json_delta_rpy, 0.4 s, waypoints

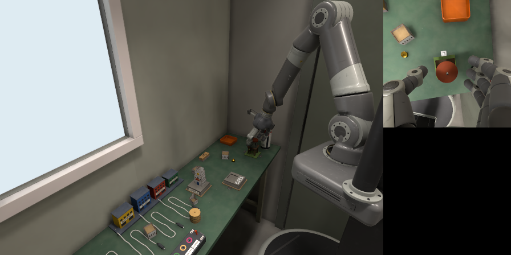R 534 -36 772, 32 4 -95, 23 -97 4, 85, tips 0 -56 175, 30 53 178, 0 53 178, -30 53 178. Camera -240 778 1361, 80 -42 -42, -48 -87 -5

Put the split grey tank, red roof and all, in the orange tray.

{"arm": {"position": {"x": 0.4, "y": 0.7, "z": -15.4}, "rotation": {"roll": 0.0, "pitch": 0.1, "yaw": 0.2}, "grip": 0.57, "thumb": {"thumb_x": 0.0, "thumb_y": -0.5, "thumb_z": 0.0}, "index": {"index_x": 0.0, "index_y": 0.4, "index_z": 0.0}, "middle": {"middle_x": 0.0, "middle_y": 0.2, "middle_z": 0.1}, "ring": {"ring_x": 0.0, "ring_y": 0.4, "ring_z": 0.0}}}
